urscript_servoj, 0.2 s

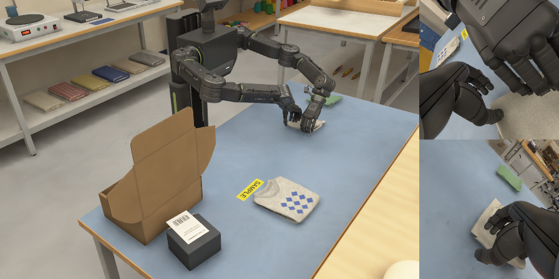R joints 89 30 -101 84 118 -50 -48, 533 -26 32, 0 0 -100, 1 100 0, 35, tips 12 16 104, 18 63 105, 3 63 105, -11 64 102, -23 65 91. L joints 83 5 -89 40 118 -66 -64, 622 -28 33, 0 0 -100, 0 100 0, 35, tips 13 -16 104, 17 -63 105, 3 -63 105, -11 -63 102, -23 -65 92. Torso joints 618. Base. Camera 1206 -1331 882, -56 63 -55, 77 64 -4
servoj([1.5609, 0.5171, -1.7712, 1.4654, 2.0543, -0.8688, -0.8320]) # right
rq_move(145) # right
set_thumb([0.012, 0.016, 0.104]) # right
set_index([0.018, 0.063, 0.105]) # right
set_middle([0.003, 0.063, 0.105]) # right
set_ring([-0.011, 0.064, 0.102]) # right
set_little([-0.023, 0.065, 0.091]) # right
servoj([1.4438, 0.0934, -1.5475, 0.6904, 2.0621, -1.1455, -1.1255]) # left
rq_move(145) # left
set_thumb([0.013, -0.016, 0.104]) # left
set_index([0.017, -0.063, 0.105]) # left
set_middle([0.003, -0.063, 0.105]) # left
set_ring([-0.011, -0.063, 0.102]) # left
set_little([-0.023, -0.065, 0.092]) # left
set_torso([0.618])
set_base([0.000, 0.000, 0.0000])

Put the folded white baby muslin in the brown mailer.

servoj([1.5542, 0.5078, -1.7963, 1.4565, 2.0624, -0.8417, -0.8471]) # right
rq_move(144) # right
set_thumb([0.012, 0.015, 0.104]) # right
set_ring([-0.010, 0.064, 0.102]) # right
set_little([-0.023, 0.066, 0.091]) # right
servoj([1.4247, 0.0870, -1.5470, 0.6748, 2.0575, -1.1360, -1.1432]) # left
rq_move(144) # left
set_index([0.017, -0.064, 0.105]) # left
set_middle([0.003, -0.064, 0.105]) # left
